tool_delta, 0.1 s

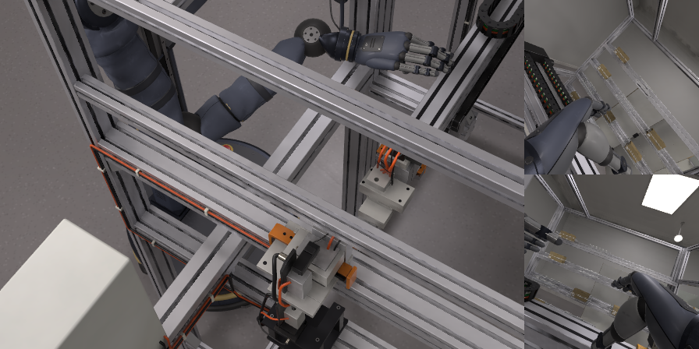R 236 1172 972, 77 63 -6, 57 -73 -38, 96, tips 15 -13 123, 21 101 126, 4 106 125, -12 107 121, -27 101 104. L 328 1096 1124, 32 9 -94, -94 -5 -32, 96, tips 15 12 123, 21 -106 124, 4 -106 125, -13 -107 122, -28 -104 102. Camera 2327, -6 85 53, 100 7 0

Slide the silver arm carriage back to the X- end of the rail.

done
